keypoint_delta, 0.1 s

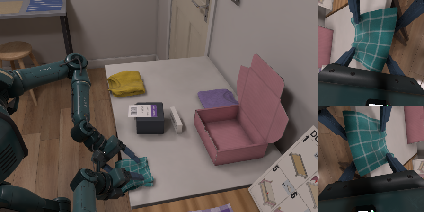R -70 832 630, 58 67 47, 68 -71 17, 85. L -89 837 712, 72 67 -17, -69 70 -17, 88. Base. Camera 830, 2 61 79, 100 -3 0

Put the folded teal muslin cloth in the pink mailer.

R501499501506494501494507498 L501500500507493502495506498 B500500500
